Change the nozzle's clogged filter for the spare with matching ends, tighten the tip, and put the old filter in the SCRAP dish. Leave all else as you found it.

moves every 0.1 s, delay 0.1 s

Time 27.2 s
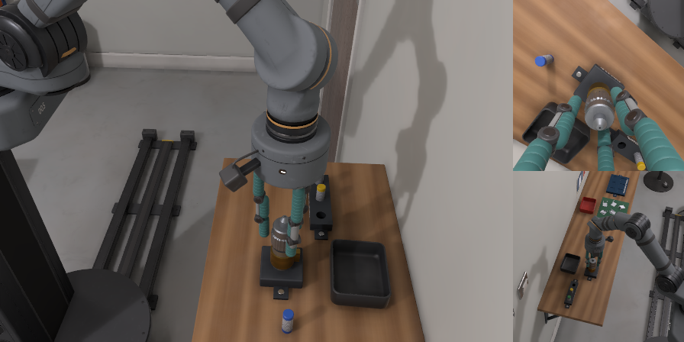C541 R515631370500600500409500542047e472523392

R500500500500552500500
R500500500500552501500
R500500500500552501500
R500500500500552500500
R500500500500552500500
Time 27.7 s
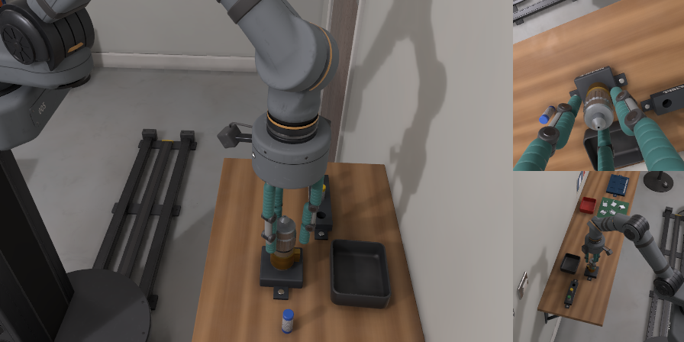C541 R515631370500600500486500599047e473524394

R500500500500552500500
R500501500500552500500
R500501500500552501500
R500500500500551501500
R500500500500552500500
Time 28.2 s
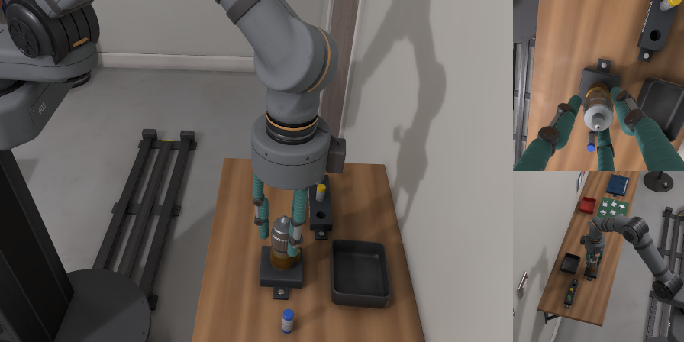C541 R515631370500600500575500566047e473525396

R500500500500552500500
R500500500500552501500
R500500501500552501500
R500500501499552501500
R500500500499552500500
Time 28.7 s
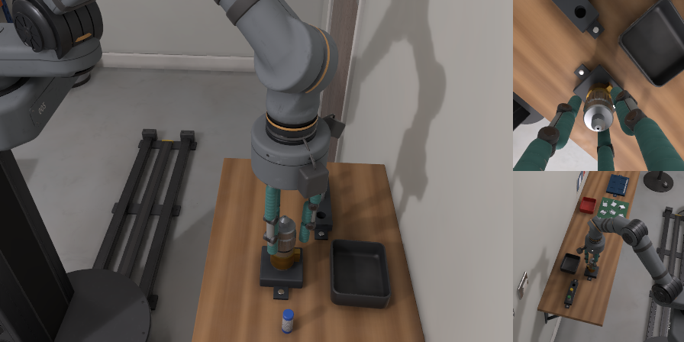C541 R515631371500600500596500473047e474527398

R500501500500552500500
R501500500500551500500
R501500500500551501500
R500500500500552501500
R500501500500552501500
